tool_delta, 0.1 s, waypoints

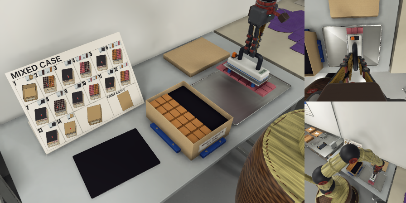R 385 585 903, 0 100 0, 79 0 61, 17. Base. Camera 778, -1 69 72, 100 1 0

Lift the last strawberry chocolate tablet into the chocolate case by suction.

R501469490501501500492 B501500500
